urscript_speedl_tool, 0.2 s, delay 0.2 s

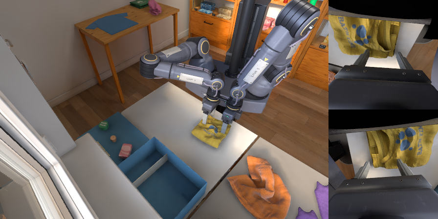R 186 782 677, -8 99 -9, -60 -12 -79, 79. L 268 782 614, -7 99 -9, 60 12 79, 79. Base. Camera 814, -4 72 69, 100 6 0

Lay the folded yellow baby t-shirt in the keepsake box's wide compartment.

speedl(in_tool([-0.001, -0.002, 0.040, 0.00, 0.02, -0.02]), a=5) # right
rq_move(71) # right
speedl(in_tool([0.000, 0.001, 0.041, 0.00, 0.00, 0.00]), a=5) # left
rq_move(71) # left
set_base([0.000, 0.000, 0.00])
